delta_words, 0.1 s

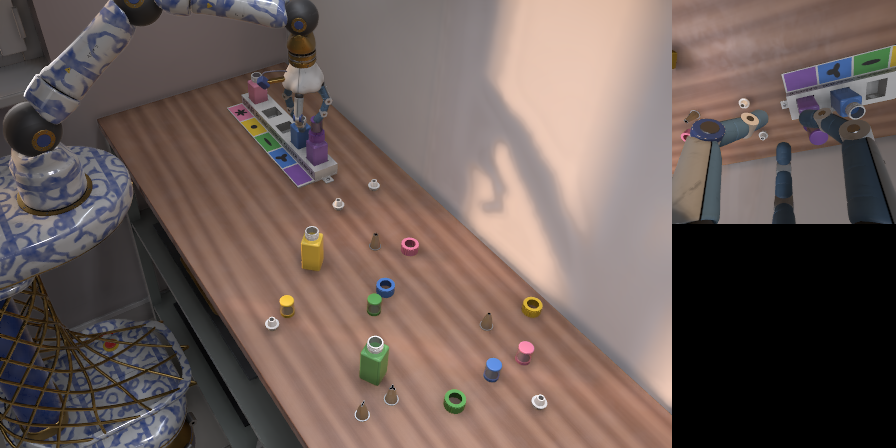R -65 914 1320, 1 100 0, 21 0 98, 39, tips 0 -28 146, 24 14 146, -24 14 147. Base. Camera 1110, 0 69 73, 100 -1 0

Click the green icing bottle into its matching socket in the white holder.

R right 8 down 6 near 56 tipnear 1 tipright 1 open 1t500501500i500500500m500500500
